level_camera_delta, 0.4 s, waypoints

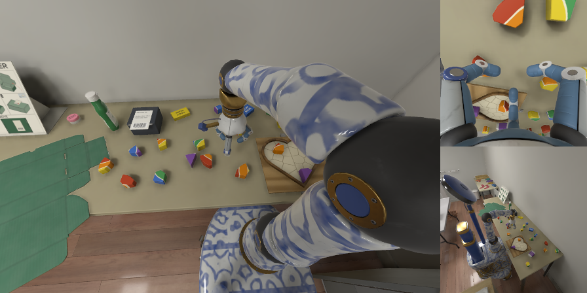R 37 459 345, 1 100 -1, 23 1 97, 48, tips 0 -32 133, 27 16 133, -28 16 133. Base. Camera 535, 0 81 59, 100 0 0

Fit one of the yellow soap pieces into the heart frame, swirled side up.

R383522537500546500499t500500500i500500500m500500500 B500500500
